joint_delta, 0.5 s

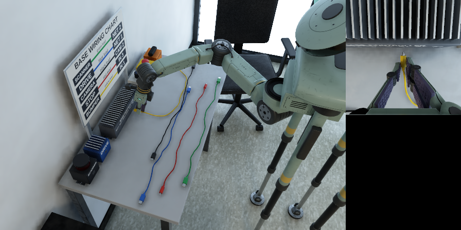R joints 43 99 -89 93 -91 82 50, 822 38 44, 22 1 -98, 1 -100 0, 13. Torso joints 600. Base. Camera 350 918 1093, 22 -63 -74, -95 -32 0

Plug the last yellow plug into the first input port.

R472499495445513515475487 B500500500
